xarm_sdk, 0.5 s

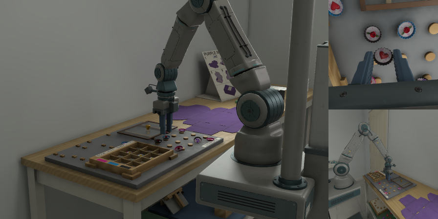R 466 -151 875, 0 0 -100, -10 -100 0, 31. Base. Camera -314 1274 1374, 47 -85 -25, -87 -48 0
arm.set_servo_cartesian([466.4, -150.9, 875.3, 179.8, 0.0, -5.6])
arm.set_gripper_position(238)
base.move(0.0, 0.0, 0.0)

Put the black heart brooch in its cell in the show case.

arm.set_servo_cartesian([441.1, -19.8, 875.0, 180.0, 0.1, -5.6])
arm.set_gripper_position(229)
base.move(-0.1, 0.0, 0.0)
